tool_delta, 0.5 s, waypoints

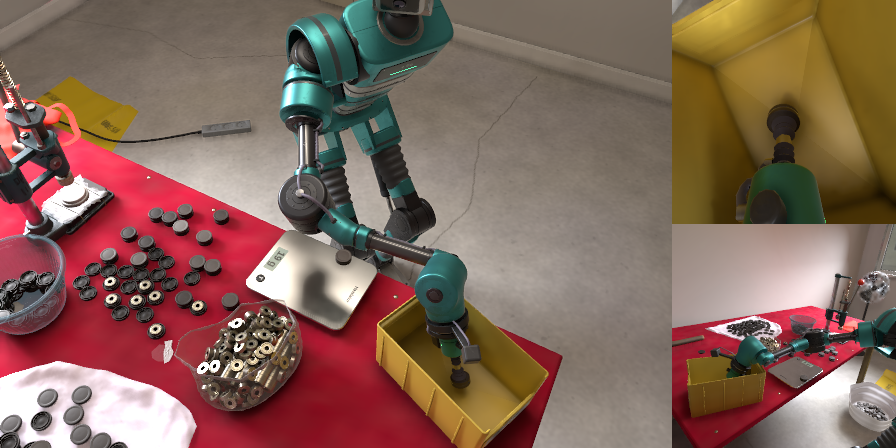R 206 901 428, 24 86 -45, -88 0 -48, 0. Camera 935, 0 76 65, 100 0 0

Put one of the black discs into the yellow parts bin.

R496500511500497500540
